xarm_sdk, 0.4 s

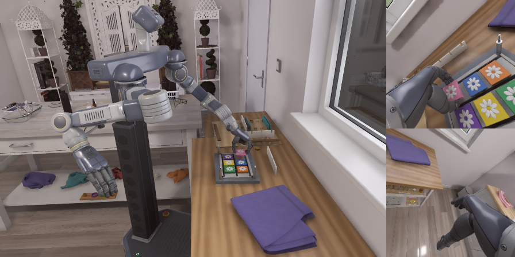R 140 -527 254, 0 0 -100, 96 -27 0, 96, tips 15 -12 123, 21 106 124, 4 106 125, -13 107 122, -28 104 102. L 457 152 75, -10 -3 -99, -94 -34 10, 47, tips 15 -15 124, 24 -77 125, 7 -77 125, -10 -43 56, -22 -42 51. Base. Camera 715 -1077 755, -36 84 -40, 93 37 -5
right.set_servo_cartesian([139.6, -526.8, 254.0, 180.0, -0.1, 74.5])
right.set_gripper_position(850)
right.move_thumb(15.0, -12.0, 123.1)
right.move_index(21.1, 105.7, 124.2)
right.move_middle(4.0, 106.3, 125.3)
right.move_ring(-12.5, 106.7, 121.6)
right.move_little(-28.1, 104.4, 102.2)
left.set_servo_cartesian([456.6, 152.1, 74.7, 174.2, 0.5, -70.3])
left.set_gripper_position(416)
left.move_thumb(14.9, -15.3, 124.2)
left.move_index(23.6, -77.1, 125.0)
left.move_middle(6.8, -77.4, 125.0)
left.move_ring(-10.1, -42.5, 55.9)
left.move_little(-21.8, -41.6, 51.2)
base.move(0.0, 0.0, 0.0)

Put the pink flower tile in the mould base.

right.set_servo_cartesian([139.8, -526.7, 253.9, 180.0, -0.1, 74.5])
left.set_servo_cartesian([457.0, 152.7, 70.3, 174.3, 0.3, -70.1])
left.set_gripper_position(285)
left.move_thumb(15.9, -32.0, 121.4)
left.move_index(22.8, -68.6, 123.7)
left.move_middle(6.5, -69.1, 123.1)
left.move_ring(-10.6, -42.1, 56.4)
left.move_little(-21.1, -40.8, 51.8)
base.move(0.0, -0.1, 0.0)
